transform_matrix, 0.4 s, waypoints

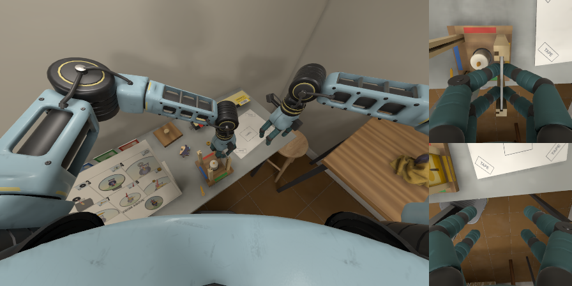R 412 -220 225, 0 0 -100, 49 -87 0, 60, tips 19 -38 131, 19 38 131, -19 38 131, -19 -38 131. L 385 -35 135, 0 -1 -100, 52 -86 0, 0, tips 19 8 130, 19 -5 130, -19 -5 131, -19 8 130. Base. Head 0 60. Camera 120 -2 670, 50 0 -87, 0 -100 0
right matrix: 0.871 0.491 0.001 0.412 0.491 -0.871 0.004 -0.220 0.003 -0.003 -1.000 0.225; gripper: 0.060; thumb: 0.019 -0.038 0.131; index: 0.019 0.038 0.131; middle: -0.019 0.038 0.131; ring: -0.019 -0.038 0.131
left matrix: 0.856 0.516 -0.002 0.385 0.516 -0.856 -0.005 -0.035 -0.005 0.003 -1.000 0.135; gripper: 0.000; thumb: 0.019 0.008 0.130; index: 0.019 -0.005 0.130; middle: -0.019 -0.005 0.131; ring: -0.019 0.008 0.130
base: 0.000 0.000 0.000
head: -0.001 1.049

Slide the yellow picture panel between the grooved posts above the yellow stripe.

right matrix: 0.871 0.491 0.002 0.412 0.491 -0.871 0.003 -0.220 0.003 -0.002 -1.000 0.225; gripper: 0.061; thumb: 0.019 -0.039 0.131
left matrix: 0.856 0.516 -0.003 0.385 0.516 -0.856 -0.005 -0.035 -0.005 0.003 -1.000 0.148; gripper: 0.011; thumb: 0.019 0.016 0.131; index: 0.019 -0.015 0.131; middle: -0.019 -0.015 0.131; ring: -0.019 0.017 0.130
